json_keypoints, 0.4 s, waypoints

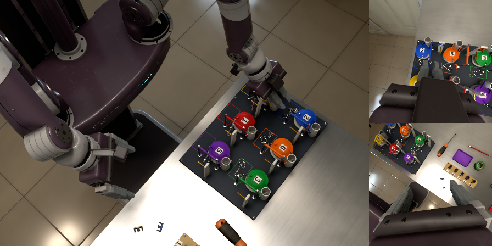R 324 -158 301, 33 28 -90, 69 -73 3, 94. L 459 283 132, 60 14 -79, 0 -99 -17, 14. Base. Camera 616 -226 1121, -30 27 -92, 76 65 -6
{"right": {"points": [284.1, -191.6, 409.1, 285.0, -116.6, 299.4, 363.1, -199.6, 302.6]}, "left": {"points": [386.8, 266.8, 227.2, 458.6, 266.5, 129.5, 458.4, 300.2, 135.3]}, "base": [0.0, 0.0, 0.000]}

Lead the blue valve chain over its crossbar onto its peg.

{"right": {"points": [284.2, -191.2, 409.0, 285.0, -116.4, 299.3, 363.1, -199.3, 302.5]}, "left": {"points": [420.8, 314.6, 219.6, 476.7, 317.1, 112.1, 475.5, 350.8, 117.6]}, "base": [0.0, -0.1, 0.000]}
